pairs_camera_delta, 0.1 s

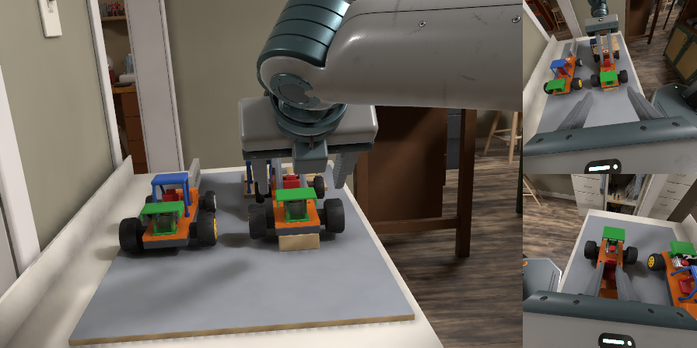R 50 21 847, 6 85 -52, -100 7 1, 27. L 49 7 629, 4 39 92, 100 -7 -1, 82. Camera 343, -7 -95 -29

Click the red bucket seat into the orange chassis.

R: position x=+0 y=+0 z=+0 rotation rx=+0.9 ry=-0.2 rz=-0.2 grip=-27 | L: position x=-1 y=+1 z=+0 rotation rx=+0.0 ry=+0.0 rz=-0.1
